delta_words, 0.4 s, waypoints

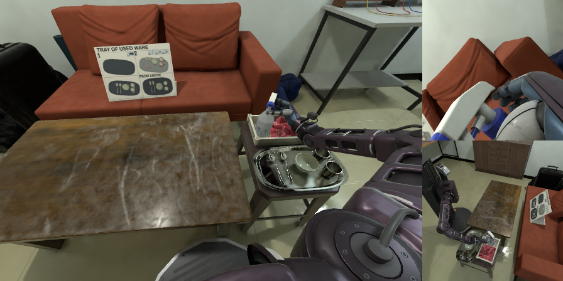R 245 393 529, -90 0 44, 44 0 90, 81, tips 13 -8 104, 18 87 105, 3 87 105, -11 87 102, -23 86 87. Base. Head -24 49. Camera 572, 0 75 66, 100 0 0

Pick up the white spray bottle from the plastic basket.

R right 1 away 1 ccw 1 tipleft 1 close 31t500518500i500484500m500480500r500480500l500486505 B500500500
